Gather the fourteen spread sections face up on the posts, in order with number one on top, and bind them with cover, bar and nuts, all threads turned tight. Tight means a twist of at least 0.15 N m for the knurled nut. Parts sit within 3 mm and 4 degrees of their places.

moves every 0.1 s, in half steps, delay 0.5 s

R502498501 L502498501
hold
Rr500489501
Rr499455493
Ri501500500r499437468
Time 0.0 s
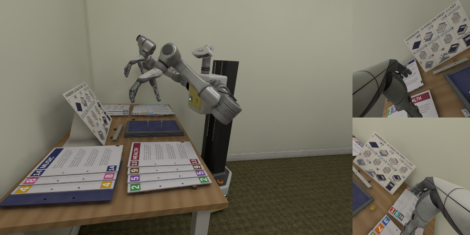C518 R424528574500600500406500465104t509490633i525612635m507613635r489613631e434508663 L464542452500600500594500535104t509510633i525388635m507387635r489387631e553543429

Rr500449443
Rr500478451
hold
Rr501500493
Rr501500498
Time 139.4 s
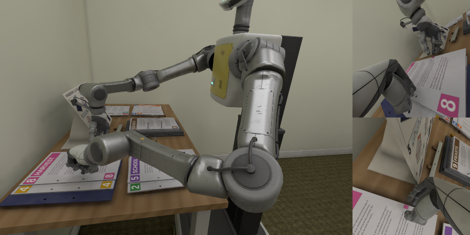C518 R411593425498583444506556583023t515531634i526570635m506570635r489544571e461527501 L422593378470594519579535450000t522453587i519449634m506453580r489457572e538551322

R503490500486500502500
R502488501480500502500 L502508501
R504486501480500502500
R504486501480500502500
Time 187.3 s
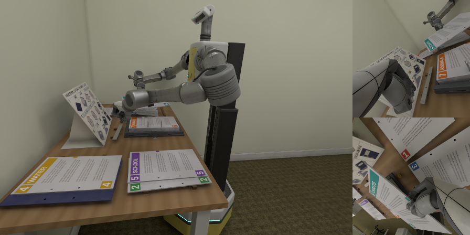C518 R440563571546504411493600501000t519551632i525566634m507565633r489547560e485530674 L432574458474593527564537433000t522453587i519448635m506453580r489457572e532513383

R523524487497508500500t503531481
Rt503531481
R503500500t503531481
Rt503531481
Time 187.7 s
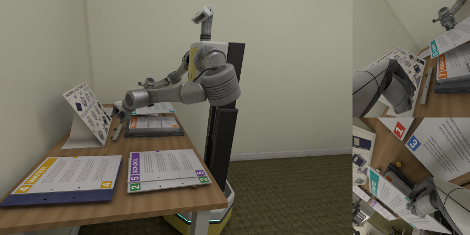C518 R456571556528495404494600494000t519551632i525566634m507565633r489547560e498539674 L432574458474593527564537433000t522453587i519448635m506453580r489457572e532513383

R503498500498500499500t503531481
Rt503531481
R502498501t503531481
Rt503531481m499486494
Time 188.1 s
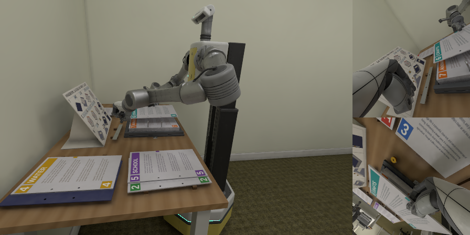C518 R461576552520493402494599492000t519551632i525566634m507565633r489547560e503544674 L432574458474593527564537433000t522453587i519448635m506453580r489457572e532513383

Rt503531481
Rt503531481
Rt503531481
Rt503531481
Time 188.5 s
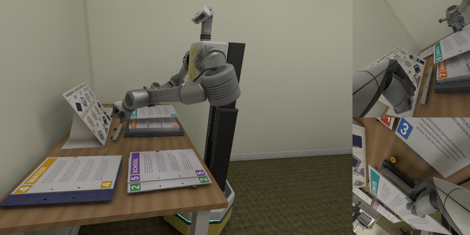C518 R461577552520493402494600492000t519551632i525566634m507565633r489547560e503544673 L432574458474593527564537433000t522453587i519448635m506453580r489457572e532513383

R502498501t503531481
R500500503t503531481 L502500504
Rt503531481
Rt503531481
